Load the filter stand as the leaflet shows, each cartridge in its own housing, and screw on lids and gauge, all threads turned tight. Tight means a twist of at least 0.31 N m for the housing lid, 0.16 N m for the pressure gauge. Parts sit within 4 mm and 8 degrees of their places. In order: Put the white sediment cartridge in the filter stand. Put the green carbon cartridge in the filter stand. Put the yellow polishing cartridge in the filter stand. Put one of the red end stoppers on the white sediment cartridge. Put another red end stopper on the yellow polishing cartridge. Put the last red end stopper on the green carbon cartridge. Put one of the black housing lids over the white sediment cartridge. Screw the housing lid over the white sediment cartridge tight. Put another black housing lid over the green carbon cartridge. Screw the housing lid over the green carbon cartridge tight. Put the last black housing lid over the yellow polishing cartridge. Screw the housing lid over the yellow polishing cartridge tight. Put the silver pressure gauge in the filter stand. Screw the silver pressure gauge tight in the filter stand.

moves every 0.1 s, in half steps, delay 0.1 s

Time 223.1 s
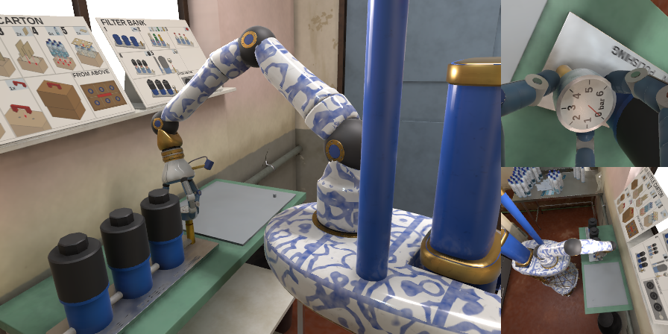C519 R452610475516593467443481420045t500468646i526515646m475516646e506504481

R508498501498610502500
R508500501498612502500
R506498498498612502500
R506498498500612500500
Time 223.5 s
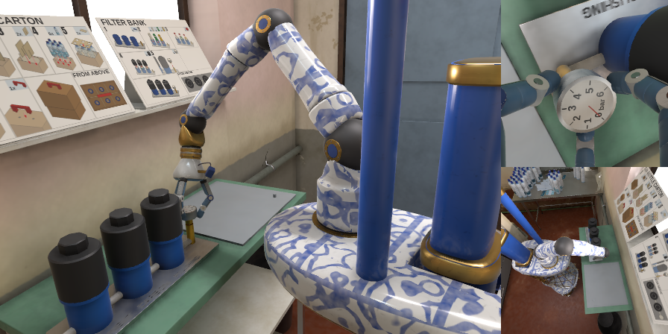C519 R452610475486593465403481488045t500468646i525515646m474516646e516495479

R506498496500610500500
R504498496498610502500
R504498496498610502500i480486490m519486490
R502498494500602502500
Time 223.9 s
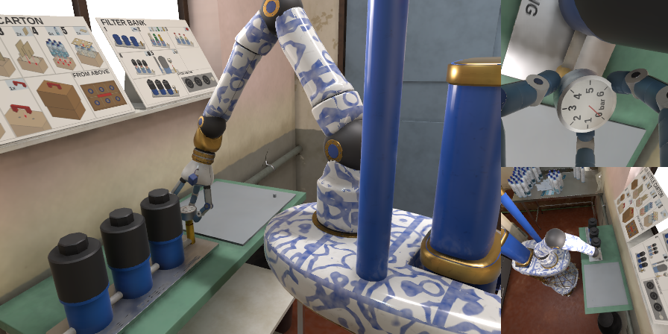C519 R452610475467593483419482556045t500468646i526515646m475516646e519486468

R500498494502594502500
R500496496502570502500
R500496498500534500500
R500496498500508500500
